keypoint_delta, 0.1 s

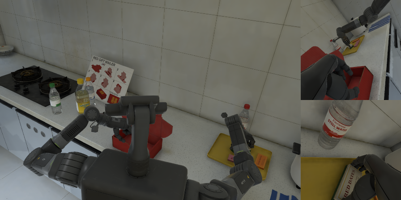R 542 870 1001, 1 100 0, 95 -1 32, 90, tips 14 -7 124, 21 98 125, 4 98 125, -13 98 122, -28 94 107. L -81 757 895, 36 93 1, -93 36 -7, 19, tips 15 -23 124, 16 -71 125, 6 -43 75, -10 -40 66, -21 -39 59. Base. Camera 1702, 2 51 86, 100 -4 0

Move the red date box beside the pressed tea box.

R500500500512500504488500496t500499500i500501500m500501500r500501500l500500500 L500500500496502500504498500t500500500i500499500m500500501r500500500l501500499 B500500500
